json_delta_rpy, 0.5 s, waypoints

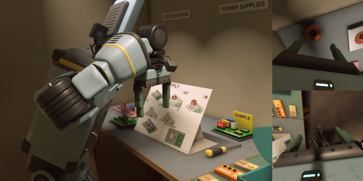R 368 -370 298, 0 0 -100, -57 -82 0, 110. L 274 827 96, 20 3 -98, 14 -99 0, 92. Base. Camera 444 -1173 518, -15 97 -20, 99 15 -5

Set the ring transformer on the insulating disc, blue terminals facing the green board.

{"right": {"position": {"x": 0.1, "y": 0.0, "z": -0.1}}, "left": {"position": {"x": 18.0, "y": 23.6, "z": -19.1}, "rotation": {"roll": 0.1, "pitch": -2.0, "yaw": 13.7}}}
